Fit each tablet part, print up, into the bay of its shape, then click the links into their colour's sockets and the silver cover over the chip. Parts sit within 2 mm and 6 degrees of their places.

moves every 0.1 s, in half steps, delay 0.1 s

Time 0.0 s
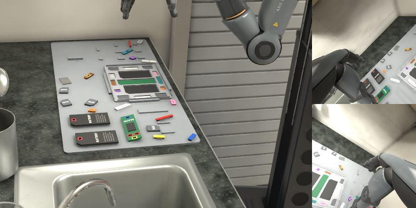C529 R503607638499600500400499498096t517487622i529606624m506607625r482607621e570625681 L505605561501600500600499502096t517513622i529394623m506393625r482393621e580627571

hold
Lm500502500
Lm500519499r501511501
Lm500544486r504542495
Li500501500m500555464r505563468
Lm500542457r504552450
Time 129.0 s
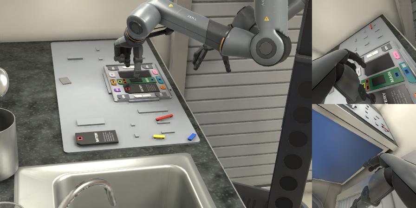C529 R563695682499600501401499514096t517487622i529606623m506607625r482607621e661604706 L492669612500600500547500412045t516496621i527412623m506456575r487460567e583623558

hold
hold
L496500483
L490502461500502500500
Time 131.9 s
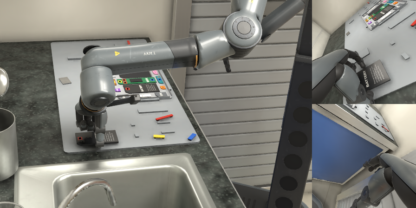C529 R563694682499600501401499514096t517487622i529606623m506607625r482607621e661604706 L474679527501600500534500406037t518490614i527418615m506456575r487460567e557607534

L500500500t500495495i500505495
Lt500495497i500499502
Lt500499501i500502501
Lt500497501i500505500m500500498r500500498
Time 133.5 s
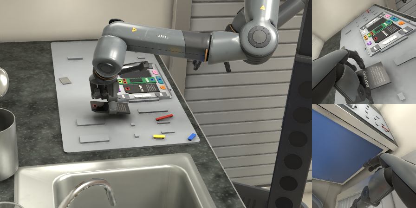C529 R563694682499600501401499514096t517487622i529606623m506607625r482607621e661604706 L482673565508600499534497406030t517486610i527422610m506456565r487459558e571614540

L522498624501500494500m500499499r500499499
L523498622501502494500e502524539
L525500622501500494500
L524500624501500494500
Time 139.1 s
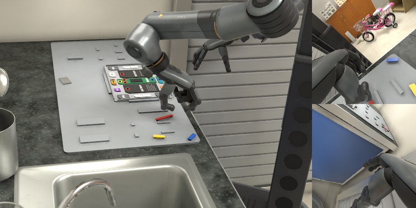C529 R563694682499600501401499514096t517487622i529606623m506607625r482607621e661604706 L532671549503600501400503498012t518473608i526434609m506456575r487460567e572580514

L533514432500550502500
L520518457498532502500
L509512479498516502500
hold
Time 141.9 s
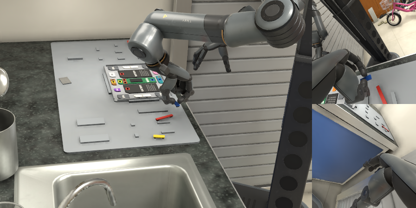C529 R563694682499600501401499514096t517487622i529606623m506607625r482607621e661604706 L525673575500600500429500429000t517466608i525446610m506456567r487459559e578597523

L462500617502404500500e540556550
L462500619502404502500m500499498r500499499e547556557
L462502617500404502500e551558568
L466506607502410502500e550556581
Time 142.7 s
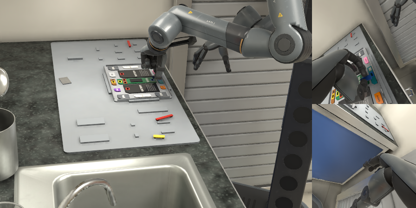C529 R563695682499600501401499514096t517487622i529606623m506607625r482607621e661604706 L511676616501600500537499407000t517466608i525446610m506455564r487458557e594618552

L499506506500494502500
hold
hold
L502504500500502498500
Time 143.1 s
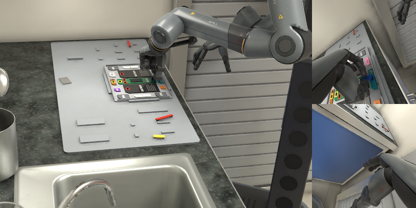C529 R563694682499600501401499514096t517487622i529606623m506607625r482607621e661604706 L511677617501600500540499408000t517466608i525446610m506455564r487458557e595619553

L502508500
L500506500
L498504502
L498502500
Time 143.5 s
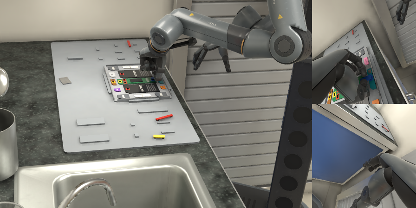C529 R563694682499600501401499514096t517487622i529606623m506607625r482607621e661604706 L511678617502600500539499408000t517466608i525446610m506455564r487458557e594619553

L500502498
L502502498500500498500
hold
hold
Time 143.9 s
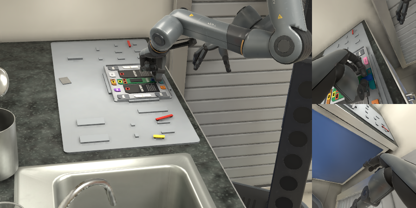C529 R563695682499600501401499514096t517487622i529606623m506607625r482607621e661604706 L512679617503600500539499408000t517466608i525446610m506455564r487458557e594619553

L502502500
L500502500
L500502500
Lt502495498i500506496r500499499
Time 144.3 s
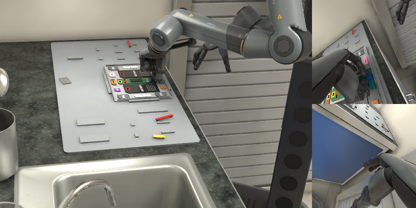C529 R563694682499600501401499514096t517487622i529606623m506607625r482607621e661604706 L512679617503600500539499408000t517466608i525446610m506455564r487458557e594619553

hold
hold
L500506500t502490496i499510494m500500501r500501501
L500510500t503484491i499515489
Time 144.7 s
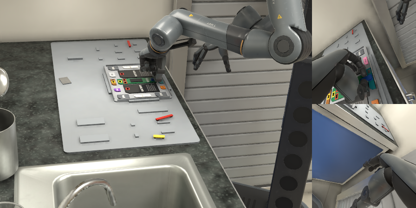C529 R563694682499600501401499514096t517487622i529606623m506607625r482607621e661604706 L511679617503600500539499408000t517467608i525446609m506455564r486457557e594619553

L500514498t504480489i499518487r500500501
L500516498
L500520498500500500500m500500499r500499499
L500522498
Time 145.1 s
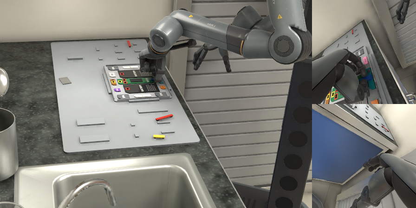C529 R563694682499600501401499514096t517487622i529606623m506607625r482607621e661604706 L511679618502600500539500408000t517467607i525446609m506455564r486457557e594619553

L500522498
hold
L500512498
L500504498
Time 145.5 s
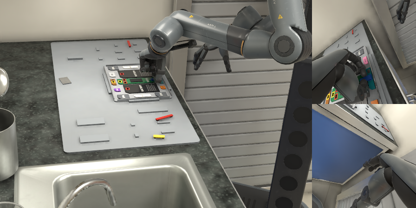C529 R563695682499600501401499514096t517487622i529606623m506607625r482607621e661604706 L511679618502600500539500408000t517467607i525446609m506455563r486457556e594619553

L500502498
hold
hold
L500502498t503485492i499514491
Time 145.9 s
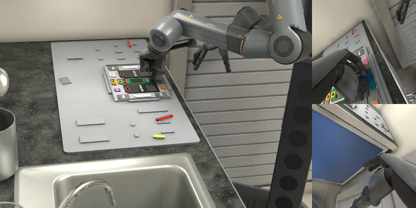C529 R563694682499600501401499514096t517487622i529606623m506607625r482607621e661604706 L511679618502600500539499408000t517467608i525446609m506455563r486457556e594619553

L500500498t501495498i500505497
Lt500501500i500499500
Lt500502500
L500494498t500503500i500498500
L501488496t500504500i500497500
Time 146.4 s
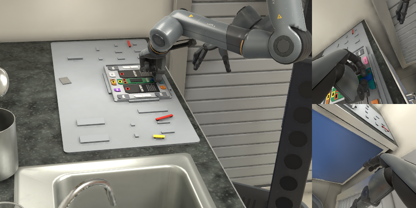C529 R563694682499600501401499514096t517487622i529606623m506607625r482607621e661604706 L512679617502600500539499408001t517468608i525445609m506455563r486457556e594619553

L500482484500502500500t500506500i501493500m500500502r500501502
L502476464500504500500t500506501i501490500m500501505r500501505
L502474435500504500500t501503500m500502507r500501505e514474462
L504474409500506500500i500496500m500501508r500501505e517464450
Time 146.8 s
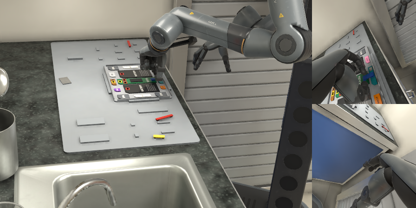C529 R563695682499600501401499514096t517487622i529606623m506607625r482607621e661604706 L512675611502600500537499407011t517474608i525436609m506456567r487458560e596615547

L503484390500508500500t500499499m500500506r500501505e516456444
L503492382500510500500r500501504e514454446
L504498380500510500500m500500502r500501503e512456454
L503500382500508500500m500500501e509460461
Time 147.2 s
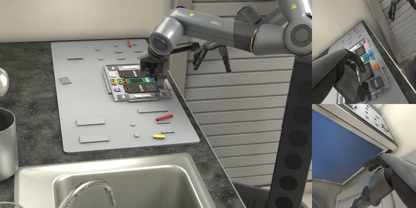C529 R563694682499600501401499514096t517487622i529606623m506607625r482607621e661604706 L513671587501600500532500405012t517473608i526434609m506456574r487459565e599605536

L503500382500508500500e505464466
L504502380500510500500e500470471
L504502380500508500500
L503502382498508500500
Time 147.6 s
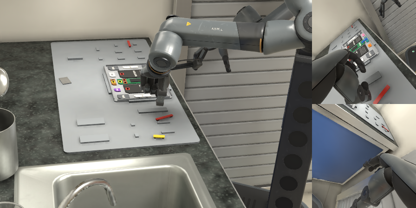C529 R563694682499600501401499514096t517487622i529606623m506607625r482607621e661604706 L513671564501600500526500403011t517473607i526434609m506456575r487460566e600600530

L503504390498508500500
L502508404500508500500
L503514431
L502518455498502500500
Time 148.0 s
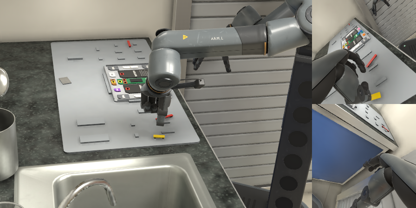C529 R563694682499600501401499514096t517487622i529606623m506607625r482607621e661604706 L514673538500600501520501402011t517473607i526434609m506456575r487460566e596596526

L500512480498502500500
L499504496
hold
L502500500
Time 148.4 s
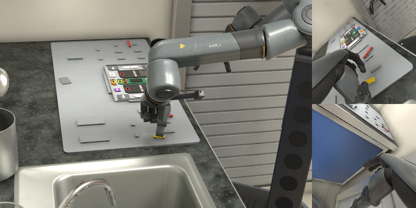C529 R563694682499600501401499514096t517487622i529606623m506607625r482607621e661604706 L514675534500600500519500402011t517473607i526434609m506456575r487460566e595596526

L502502500t500498500i500503500
L500516500t500495500i499506499
L500528500
L500524500i499505500
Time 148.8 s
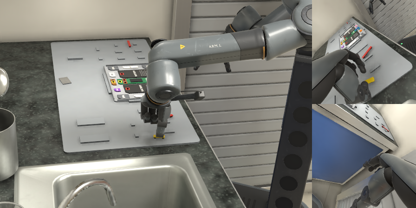C529 R563694682499600501401499514096t517487622i529606623m506607625r482607621e661604706 L514677534500600500519500402007t517470608i525438609m506456575r487460566e594598526

L500514500i499505500
Lt500499500
Lt500498500i499505500
Lt500496500i499505500
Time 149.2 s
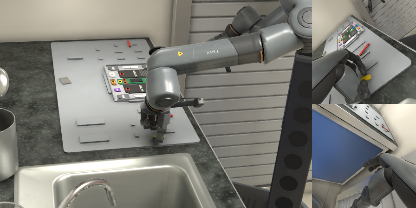C529 R563694682499600501401499514096t517487622i529606623m506607625r482607621e661604706 L514680534500600500519500402002t517468608i525443609m506456575r487460566e594598527

Lt500496500i499505500
Lt500500499i500501499
Lt501497498i500503497m500500499r500500499
L500496500t501495497i500505496m500500497r500500497
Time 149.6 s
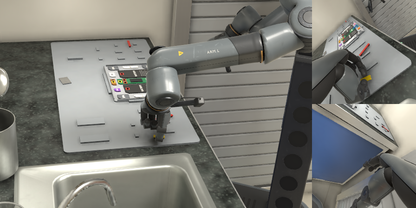C529 R563694682499600501401499514096t517487622i529606623m506607625r482607621e661604706 L514680534500600500519500402000t517467608i525446610m506456575r487460566e594598527

L497490503i500504497
L492482517t501494498i500505498m500500497r500500497
L486476536500498500500m500500497r500500497
L474474562500494500500m500500497
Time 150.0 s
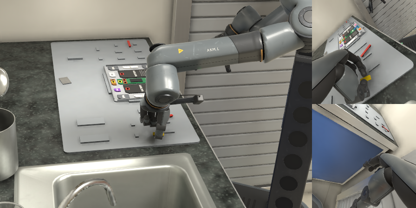C529 R563694682499600501401499514096t517487622i529606623m506607625r482607621e661604706 L513677537500600500519500402000t517467608i525446609m506456571r487460563e595598526

L463478584500492500500i500505497m500500497r500500497
L456486599500492500500
L452494606500492500500m500500497r500499497
L451498610500492500500
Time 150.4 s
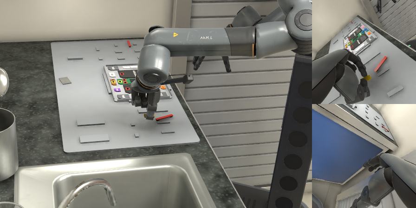C529 R563694682499600501401499514096t517487622i529606623m506607625r482607621e661604706 L505673556501600500524500403000t517467608i525446610m506456568r487460560e590602529

L451500610500492500500
L452500608502490500500m500499498r500499499
L451498610502490502500
L453498611500492502500e453542545
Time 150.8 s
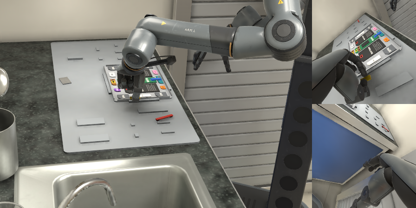C529 R563694682499600501401499514096t517487622i529606623m506607625r482607621e661604706 L494673580501600500531500405000t517467608i525446610m506456565r487458558e580610534

L454500609500492502500e450542552
L456506599500492502500e452536551
L463512586500492500500e457530548
L472516563e469522540
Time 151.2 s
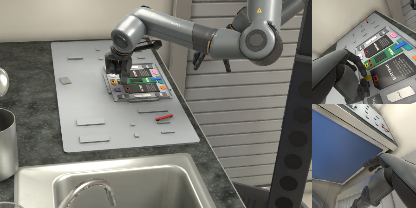C529 R563694682499600501401499514096t517487622i529606623m506607625r482607621e661604706 L485674600501600499536499407000t517467608i525446610m506455564r487458557e571616543

L483518541502498502500
L494512519
L499504504
hold
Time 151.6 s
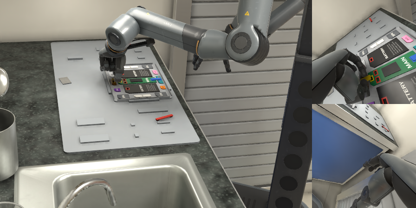C529 R563695682499600501401499514096t517487622i529606623m506607625r482607621e661604706 L481677610501600500538499408000t517467608i525446610m506455564r487458557e566620550

hold
hold
L500502500504500501500
L500506500508502502500
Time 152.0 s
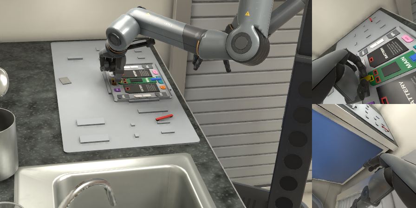C529 R563694682499600501401499514096t517487622i529606623m506607625r482607621e661604706 L481677610500600500538500408000t517467608i525446610m506455564r487458557e566620549

L500506498
L500504500
L500504500
L500502498
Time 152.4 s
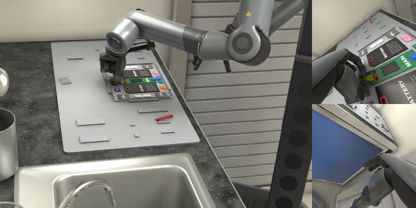C529 R563694682499600501401499514096t517487622i529606623m506607625r482607621e661604706 L481679610500600503537503407000t517467608i525446610m506455564r487458557e567620549

hold
L500500498
L502502500
L502502502
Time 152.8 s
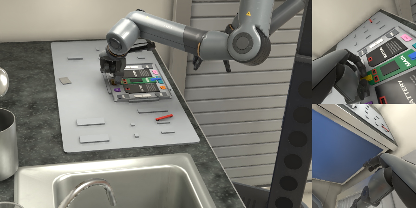C529 R563694682499600501401499514096t517487622i529606623m506607625r482607621e661604706 L481679610500600503537503407000t517466608i525446610m506455564r487458557e567620549

L500502500
L498502500
hold
L500502500
hold
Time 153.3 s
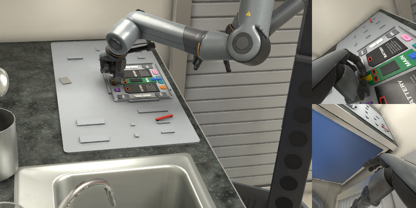C529 R563694682499600501401499514096t517487622i529606623m506607625r482607621e661604706 L481679610500600503537503407000t517466608i525446610m506455564r487458557e567620549

hold
L500506500t502491496i499510494
L500510500t503485492i499515489m500500501r500500501
L500514500t504481490i499518487r500499500
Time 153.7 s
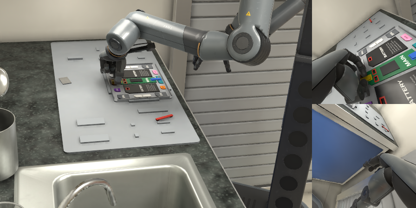C529 R563694682499600501401499514096t517487622i529606623m506607625r482607621e661604706 L481679610499600503537503407000t517467608i525446609m506455564r487458557e567620550

L500518498m500500499
L500520498t504480490
L500522498r500500499
L500524498
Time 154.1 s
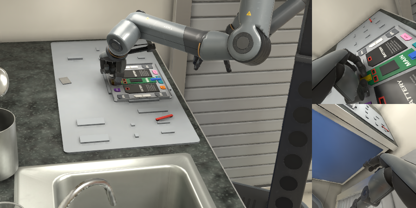C529 R563694682499600501401499514096t517487622i529606623m506607625r482607621e661604706 L481680610499600503538504407000t517467607i525446609m506455564r486457557e567620550

L500522498
L500514498
L500504498
L500504498
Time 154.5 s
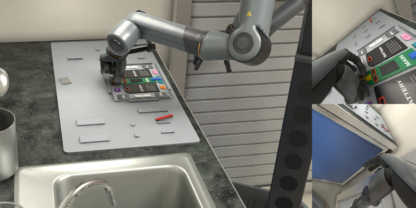C529 R563695682499600501401499514096t517487622i529606623m506607625r482607621e661604706 L481680610499600503538503407000t517467608i525446609m506455564r486457557e567620549

L500504498
hold
hold
L500502500t503485492i499515490
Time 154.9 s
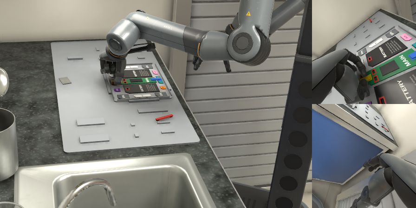C529 R563694682499600501401499514096t517487622i529606623m506607625r482607621e661604706 L481679610499600503537503407000t517466608i525446610m506455564r486457557e567620549

Lt501495498i500505497
L500500500t500501500i500499500
Lt500502500
L500496500t500503500i500498500
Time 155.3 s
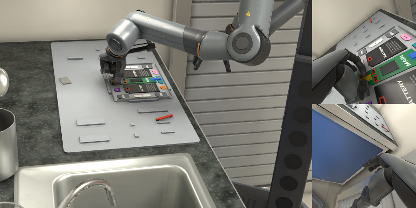C529 R563694682499600501401499514096t517487622i529606623m506607625r482607621e661604706 L481679610500600503537503407000t517467608i525445610m506455564r486457557e567620549

L500490498t500504500i500495500m500500501r500500501
L508480490500508500500t500508500i501490499m500501505r500501505
L517474477500518500500t500512500i501486500m500502507
L530474457500530502500t501515501i502483500m500501507r500501505
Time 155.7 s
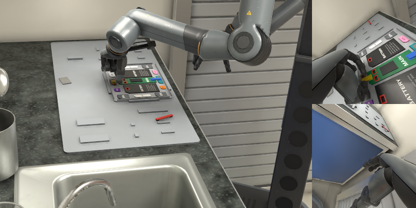C529 R563694682499600501401499514096t517487622i529606623m506607625r482607621e661604706 L483675608500600503531503405012t517475608i526436609m506457568r487458560e567618546

L541474443500540502500t501515507i502482505m500500506r500501505
L547474435498548500500t500516513i501482512m500499504r500501505
L552480430498552500500t500511512i501490511e504462452
L553488428498554500500t499506506i500495507e507464459
